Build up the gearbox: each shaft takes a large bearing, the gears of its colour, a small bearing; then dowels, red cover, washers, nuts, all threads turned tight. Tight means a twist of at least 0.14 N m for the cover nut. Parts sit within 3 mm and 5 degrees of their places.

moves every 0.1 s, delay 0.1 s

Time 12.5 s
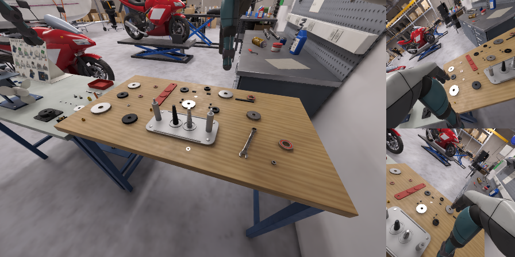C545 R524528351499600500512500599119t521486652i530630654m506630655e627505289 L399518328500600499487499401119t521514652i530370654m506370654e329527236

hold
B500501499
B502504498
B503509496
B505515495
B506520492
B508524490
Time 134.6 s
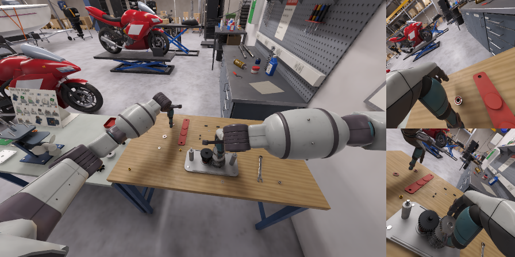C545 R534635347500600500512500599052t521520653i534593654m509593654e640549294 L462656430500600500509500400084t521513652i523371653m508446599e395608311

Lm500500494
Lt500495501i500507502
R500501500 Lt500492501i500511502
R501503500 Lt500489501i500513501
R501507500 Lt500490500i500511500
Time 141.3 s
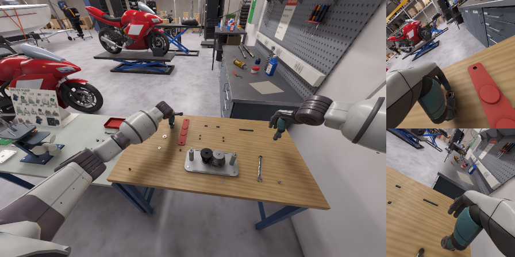C545 R610625370500600500529500596068t521513653i534602655m509602654e666541251 L462669430500600500509500400011t524465634i526422636m508446593e398613309

Lt500500499i500502499
Lt500498498i500503498m500500498
Lt501495497i501504497m501501496
hold
Li501506498m500500496
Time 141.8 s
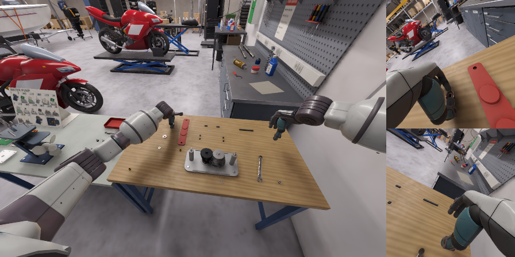C545 R610625370500600500529500596068t521513653i534602655m509602654e666541251 L462669430500600500509500400010t524465634i527424636m508446591e398613309

Lt500495498m500500496
Lm500500496
Lm500500496
L500500500
L500496499m500500496
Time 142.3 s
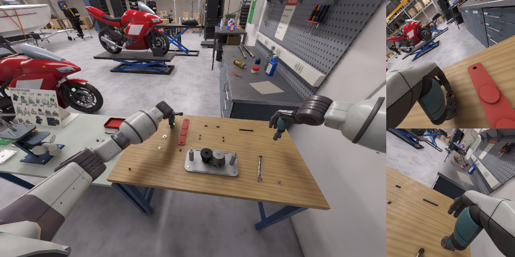C545 R610625370500600500529500596068t521513653i534602655m509602654e666541251 L462669430500600500509500400009t524465634i527423636m509446584e398613309

L501490498
L507482493500501500500
L514478485i501506497m500498498
L524478473500502500500
L532482464500503500500
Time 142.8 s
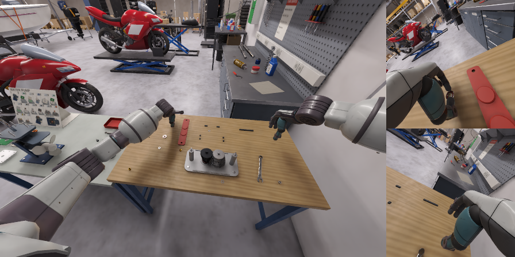C545 R611625370500600500529500596068t521513653i534602655m509602654e666541251 L465663427500600500508500400010t524465634i527423636m509446580e396612309

L537485458500504500500
L539486457e500506496
L539487457499503500500
L539488457499504500500
L539487457499504500500
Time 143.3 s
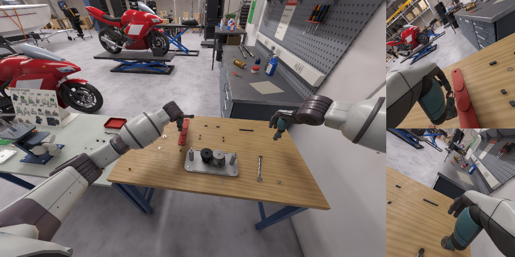C545 R610625370500600500529500596068t521513653i534602655m509602654e666541251 L482655407500600501504501400010t524465634i527424636m509444579e395615306

L540487457499503500500
L540487456499503500500e514507502
L539488456499504501500e515506503
L539487457499504501500e518507504
L539488457499503500500e522508504
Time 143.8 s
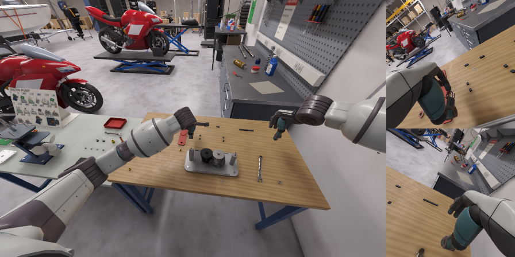C545 R610624370500600500529500596068t521513653i534602655m509602654e666541251 L501648386500600501498501400010t524465634i527424636m509444579e400619305

L539487457499503500500
L539487456499504500500
L540487456499504500500
L539488457499503500500e531508506
L537489460499503501500
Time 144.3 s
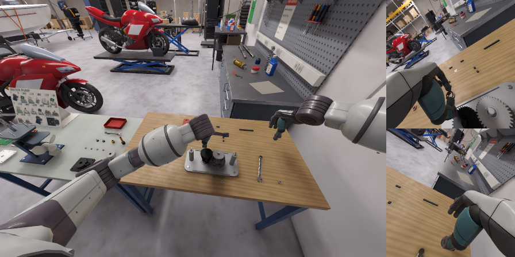C545 R610625370500600500529500596068t521513653i534602655m509602654e666541251 L520642364501600501492501400010t524465634i527424636m509444579e412624306

L533492464499503501500
L525498472
L516505482
L507506492
L503504497
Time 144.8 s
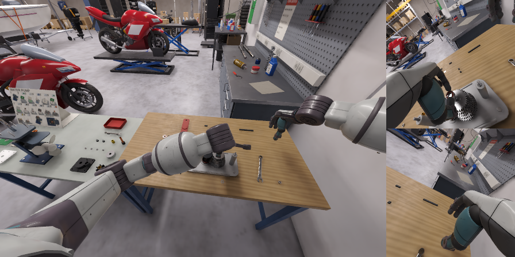C545 R610624370500600500529500596068t521513653i534602655m509602654e666541251 L534639348500600500488500401010t524465634i527424636m509444579e424627307

hold
hold
hold
L500502501
L501504501
L501507501
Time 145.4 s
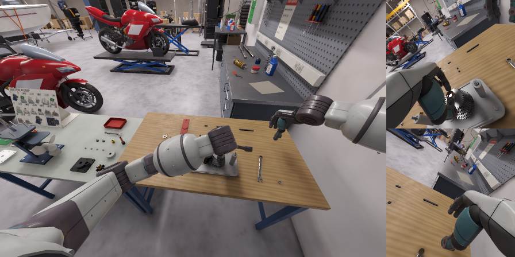C545 R610624370500600500529500596068t521513653i534602655m509602654e666541251 L535641347500600500488500401010t524465634i527424636m509444579e425628307

L500508500
L499509500
L500509500
L500506501
hold
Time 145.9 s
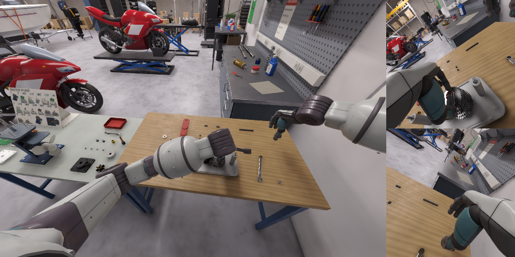C545 R610624370500600500529500596068t521513653i534602655m509602654e666541251 L535645348500600500488500401010t524465634i527424636m509444579e424629305

hold
Lt500496498i500505498
Lt500499499i500502499
Lt500501500i500499500
hold
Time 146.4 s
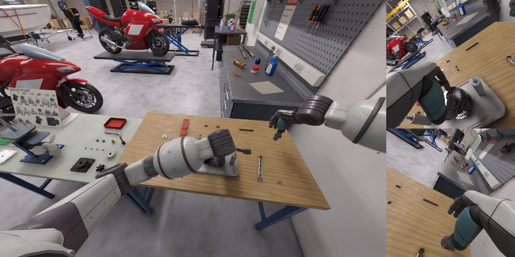C545 R610624370500600500529500596068t521513653i534602655m509602654e666541251 L535645348500600500488500401011t524465634i526424635m509444579e424630305

Lt500501500
Lt500502500i500498500
Lt500504500i500496500
Lt500505500i499494500m500501504
Lt500502500i499495500m500501508
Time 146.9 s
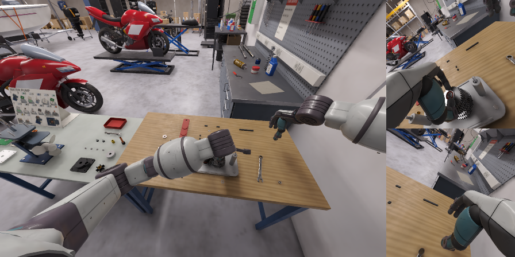C545 R610624370500600500529500596068t521513653i534602655m509602654e666541251 L535645348500600500488500401016t524469634i527420635m509445579e424630305

Lt500498500m500502509
Lm500500508
Lm500500506
hold
hold
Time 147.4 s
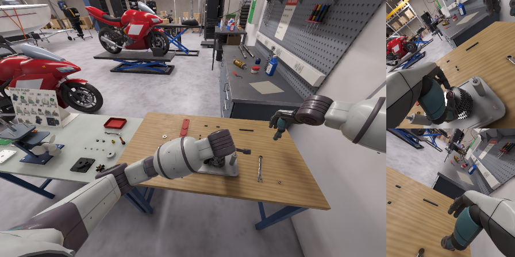C545 R610624370500600500529500596068t521513653i534602655m509602654e666541251 L535645348500600500488500401016t524468634i526416635m509446592e424630305

L496490502t500503500i499496500e496494505
L490482505t500504500e493490508
L477480515501499500500e482488506
L464488522500498500500e471489501
L454493528500497500500e462489497
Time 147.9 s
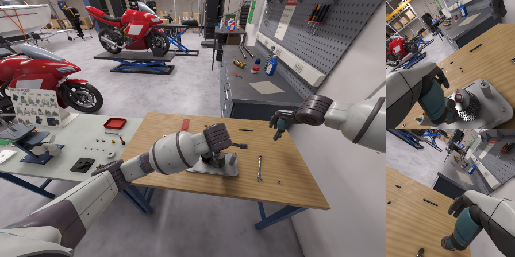C545 R610625370500600500529500596068t521513653i534602655m509602654e666541251 L529639352500600501489501401022t524471634i525412636m509446592e421627307

L451497529500496500500e460489494
L451500529500496500500e460489492
L452500529500496500500e461488491
L452501529500496500500e463488490
L452504529500496500500e465488488
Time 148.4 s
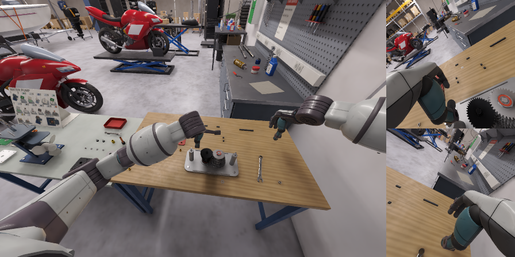C545 R610624370500600500529500596068t521513653i534602655m509602654e666541251 L506638366500600500495500400022t524472634i525412636m509446592e402621304

L453509529500496500500e467490487
L453513528500497500500e469491486
L455519527500497500500e471493484
L455521527501496500500e474493484
L456521527501496500500e477493485
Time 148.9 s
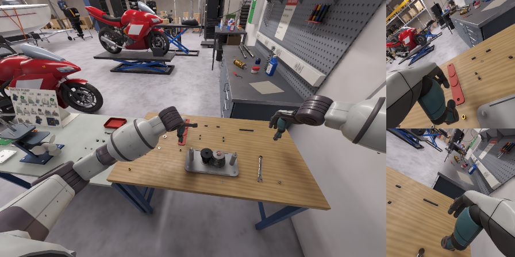C545 R610624370500600500529500596068t521513653i534602655m509602654e666541251 L483644380500600500501500400022t524472634i525412636m509446592e386616298

L456523526501496500500e479494486
L456523526500496500500e481495487
L456522526501496500500e483494489
L460522525501497500500
L465523521501497500500
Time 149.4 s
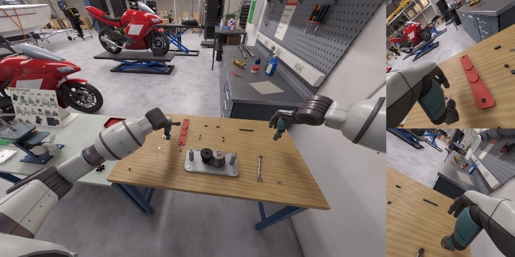C545 R610624370500600500529500596068t521513653i534602655m509602654e666541251 L461655393500600500508500400022t524472634i525412636m509446592e376613292

L476520515
L486517508
L494510503
hold
L500500500500499500500
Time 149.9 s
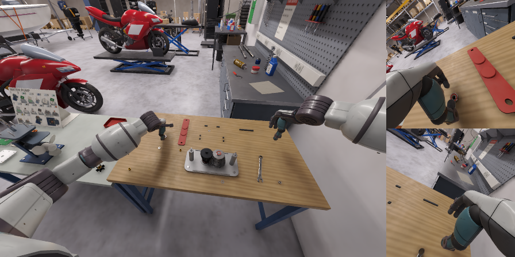C545 R610624370500600500529500596068t521513653i534602655m509602654e666541251 L452663399500600500510500400022t524472634i525412636m509446592e373613289

hold
hold
L500504500
L501508500
L501511499
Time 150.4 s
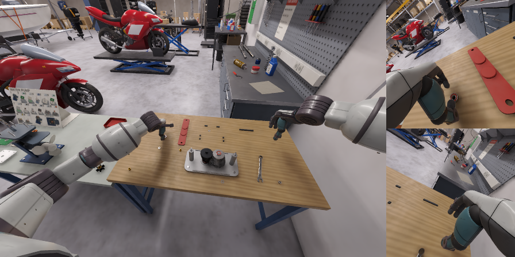C545 R610624370500600500529500596068t521513653i534602655m509602654e666541251 L452664399500600500510500401022t524472634i525412636m509446592e374613289

L501510500
L501508500
L501507500
L500508500
L500509500
